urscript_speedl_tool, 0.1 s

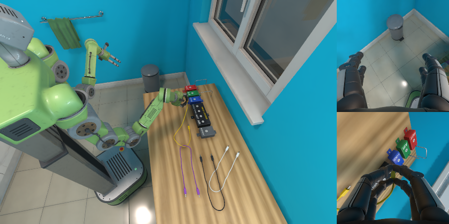R 80 793 689, 48 73 49, 31 -66 68, 0, tips 18 -5 146, 18 5 147, -18 8 147, -18 -7 147. L -501 747 1110, 11 82 57, 87 19 -45, 126, tips 18 74 147, 18 -74 147, -18 -74 147, -18 74 147. Base. Camera 924, -3 80 60, 100 3 0

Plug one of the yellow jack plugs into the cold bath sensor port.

speedl(in_tool([0.004, 0.115, 0.091, 0.52, -0.34, -1.24]), a=5) # right
rq_move(255) # right
set_thumb([0.000, 0.010, -0.010]) # right
set_index([0.000, -0.010, -0.020]) # right
set_middle([0.000, -0.010, -0.020]) # right
set_ring([0.000, 0.010, -0.020]) # right
speedl(in_tool([0.000, 0.000, 0.000, 0.00, 0.00, 0.00]), a=5) # left
rq_move(0) # left
set_thumb([0.000, 0.000, 0.000]) # left
set_index([0.000, 0.000, 0.000]) # left
set_middle([0.000, 0.000, 0.000]) # left
set_ring([0.000, 0.000, 0.000]) # left
set_base([0.000, 0.000, 0.00])
